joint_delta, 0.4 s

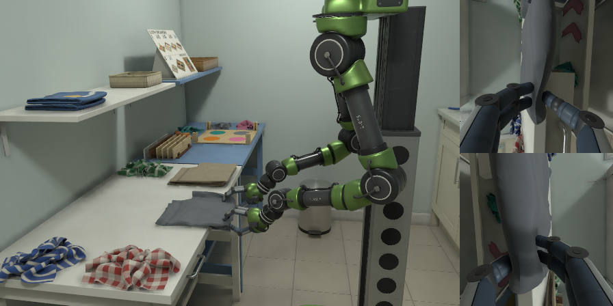R joints -20 -23 100 -5 -40 8, 478 -93 813, 95 25 -21, 20 5 98, 5, tips 0 -18 145, 12 6 148, -12 4 146. L joints -26 -29 104 -11 -38 17, 430 92 813, 94 -26 -21, -20 5 -98, 10, tips 0 15 144, 12 -12 146, -12 -12 146. Torso joints 658. Base. Camera 145 1390 1451, 20 -94 -28, -98 -20 -3

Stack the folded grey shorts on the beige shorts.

R500500500498499501495t500527487i500476487m500480489 L500500500500500500548t500523501i500475501m500474501 B500500500
